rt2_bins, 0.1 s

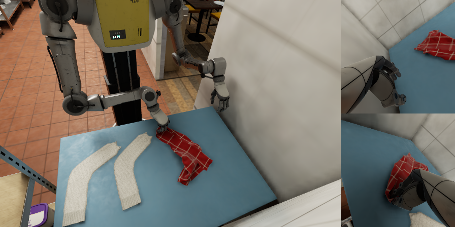R 384 70 868, -9 -4 -100, 92 39 -9, 0, tips 17 43 135, 27 53 135, 6 52 136, -11 51 132. L 449 388 983, 0 1 -100, -100 7 0, 50, tips 13 -18 134, 25 -84 135, 6 -84 135, -11 -84 131. Base. Camera 872 -219 1642, -54 38 -75, 48 87 10

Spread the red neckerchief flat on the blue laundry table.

0 128 128 128 128 128 128 255 128 128 128 128 128 128 128 128 128 128 128 128 128 128 128 128 128 128 134 128 128 128 128 128 128 128 128 128 128 128 128 128 128 128
